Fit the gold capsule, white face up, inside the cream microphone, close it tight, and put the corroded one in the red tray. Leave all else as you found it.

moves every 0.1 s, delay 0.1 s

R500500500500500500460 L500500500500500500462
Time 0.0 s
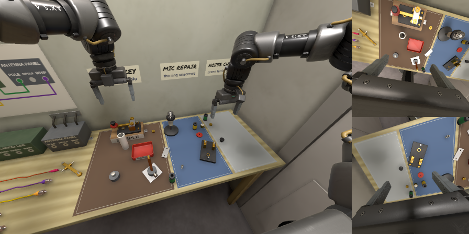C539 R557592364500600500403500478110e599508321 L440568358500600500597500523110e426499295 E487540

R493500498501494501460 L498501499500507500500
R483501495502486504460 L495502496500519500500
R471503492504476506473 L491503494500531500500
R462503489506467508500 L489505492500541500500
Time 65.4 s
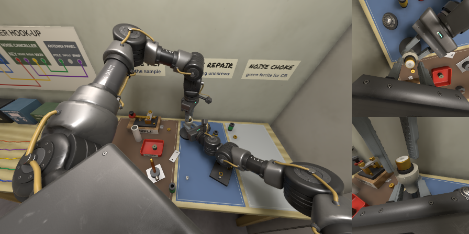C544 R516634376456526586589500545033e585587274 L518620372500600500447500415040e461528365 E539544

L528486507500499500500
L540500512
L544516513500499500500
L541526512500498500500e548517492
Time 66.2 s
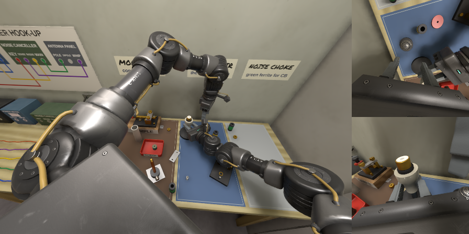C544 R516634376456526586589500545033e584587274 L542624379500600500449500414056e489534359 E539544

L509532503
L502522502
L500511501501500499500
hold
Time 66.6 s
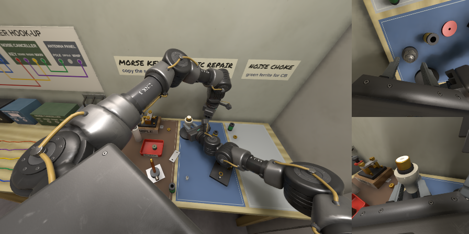C544 R516634375456526586589500545033e584587274 L549639381500600499450499413056e497545357 E539544

L500500499
hold
L500501500500500500494
L500510500
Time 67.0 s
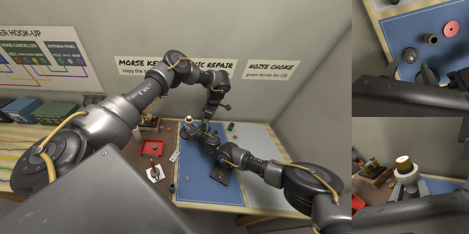C544 R516634376456526586589500545033e584587274 L549639381500600500450500413056e497545357 E539544

L500520499
L500523499
L500520500
L500513500
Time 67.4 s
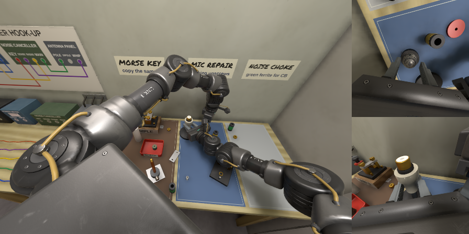C544 R516634375456526586589500545033e585587274 L549646381500600500450500413050e498550357 E539544

L500506500500500500460
L500501500500500500460
L500500500500500500463
hold
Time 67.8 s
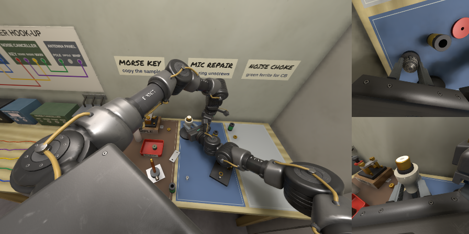C544 R516634376456526586589500545033e584587274 L549649381500600500450500413036e499552357 E539544

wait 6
L500499500
L500493500
L500485500
L498473499
L494464498500497500500e488471504
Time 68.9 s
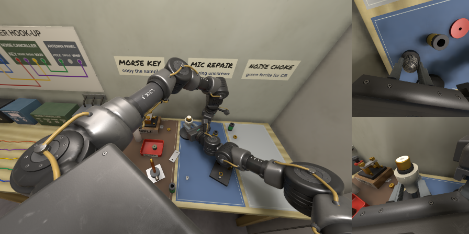C544 R516634376456526586589500545033e584587274 L549646381500600500450500413036e498550357 E539544

L487456496500481500500
L479454494500464500500
L473455492499454500500e464475511
L468455491499449500500e463469508
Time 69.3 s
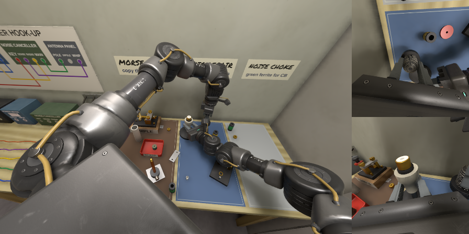C544 R516634376456526586589500545033e584587274 L544630380501600501473501404036e489539360 E539544

L467456490499448501500e464464503
L466458490499448501500e464462499
L463467489499448500500e460471500
L460479488499451500500e458479501
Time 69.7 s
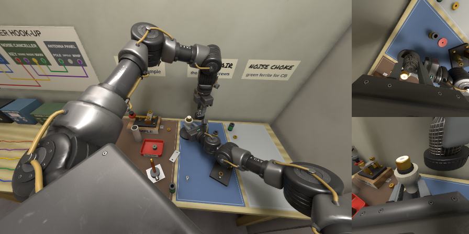C544 R516634376456526586589500545033e584587274 L531612376500600501543500410036e474525362 E539544

L467496490499464500500e468492502
L479508494499478501500
L491510497500489501500
hold
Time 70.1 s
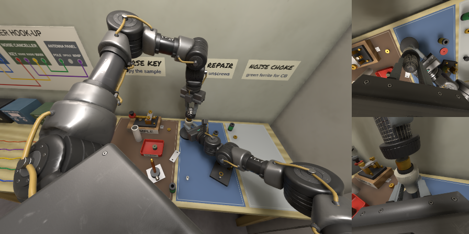C544 R516634376456526586589500545033e585587274 L519608372500600500581500442036e461521363 E539544

L500500499500500500500
hold
hold
L500507501
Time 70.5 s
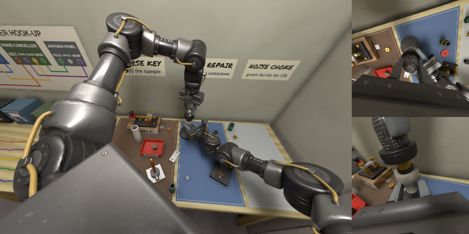C544 R516634376456526586589500545033e585587274 L518609372500600500585500447036e460521363 E539544

L500513500
L500515500
L500513500
L500511500
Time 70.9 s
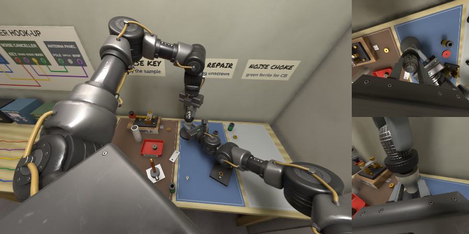C544 R516634375456526586589500545033e585587274 L518614372500600500584500446036e461524364 E539544

L500509500
L500508500
L500507500
L500505499
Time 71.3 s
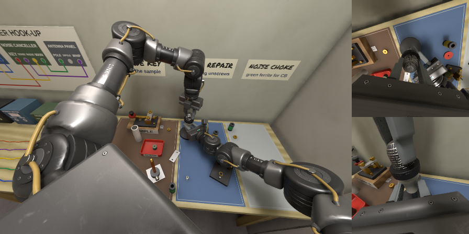C544 R516634376456526586589500545033e585587274 L518618372500600500584500446036e461527365 E539544

hold
hold
hold
L500502500500500500530
hold
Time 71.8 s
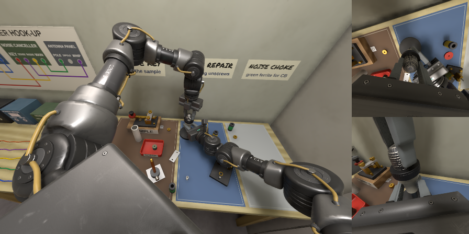C544 R516634376456526586589500545033e584587274 L518618372500600500584500446036e461527365 E539544

hold
hold
hold
hold
L500501500500498500500
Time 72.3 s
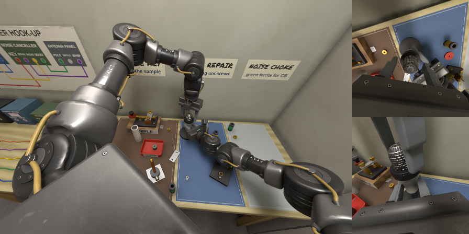C544 R516634376456526586589500545033e585587274 L518619372500600500584500446066e461527365 E539544

L500504500500494500500
L500508499500490500500
L499511499500486500500
L499511500500486500500
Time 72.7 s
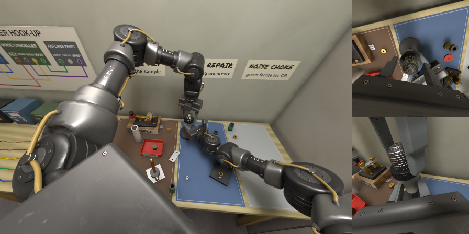C544 R516634376456526586589500545033e584587274 L518620372500600500587500451066e461529365 E539544

L500508500500489500500
L501505500500493500500e501500500
hold
hold
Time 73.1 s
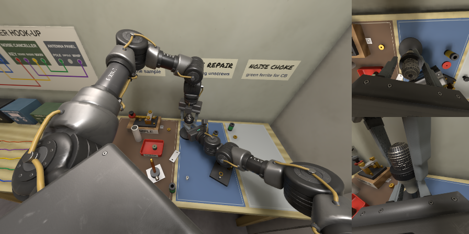C544 R516634375456526586589500545033e585587274 L518624372500600500595500468066e462531366 E539544

hold
L500500500500500500460
L500500500500500500460
L500500499500500500460
L500500499500500500460
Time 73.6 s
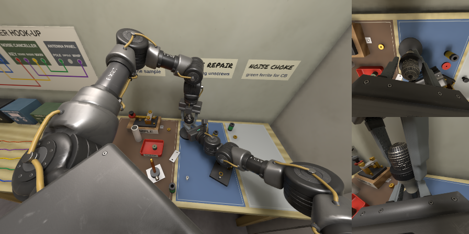C544 R516634376456526586589500545033e585587274 L518624372500600500595500469055e462531366 E539544

L500500499500500500490
L500500499500500500490
L500500499500512500490
L500500499500534500500
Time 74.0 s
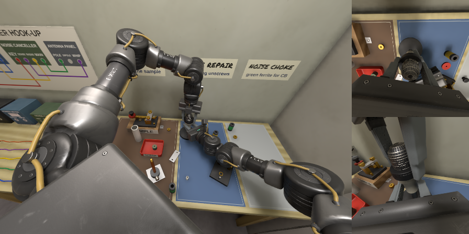C544 R516634375456526586589500545033e585587274 L518624372500600500595500467054e462531366 E539544

L500500499500550500500
L500500499500556500500e503490497
L500500499500557500500
L500500499500558500500e499500500
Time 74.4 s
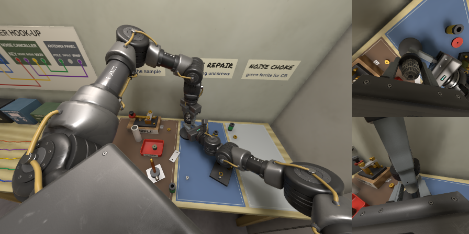C544 R516634376456526586589500545033e585587274 L518624372500600500552500415054e463529365 E539544

L500500499500557500500
L500500499500557500500
L500500499500558500500e499502501
L500500499500558500500
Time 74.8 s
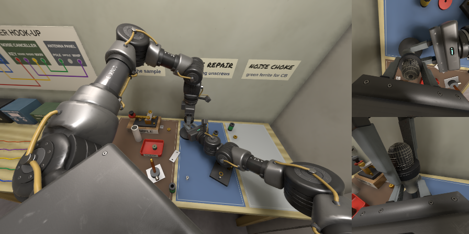C544 R516634375456526586589500545033e585587274 L518624372500600500485500401054e463528365 E539544

L500500499500558500500
L500500498500557500500e500500500
L500500498500557500500
L500500498500557500500
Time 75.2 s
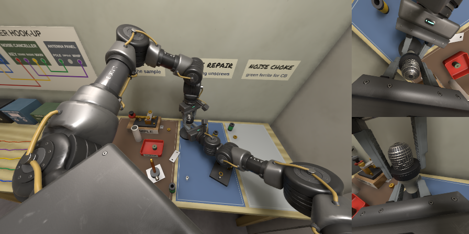C544 R516634375456526586589500545033e584587274 L518625372500600500412500452054e463529365 E539544

L500500498500557500500e501501500
L500500498500557500500
L499500498500557500500e499500500
L499500498500557500500e499503501
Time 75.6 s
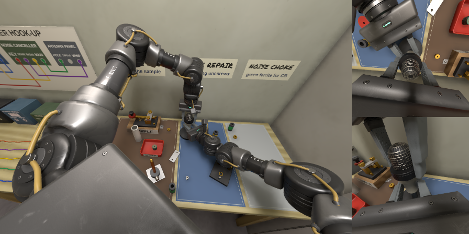C544 R516634375456526586589500545033e585587274 L518625372500600500405500531054e463528365 E539544

L499500498500557500500
L499501498500558500500e499503501
L499501498500557500500
L499501499500557500500
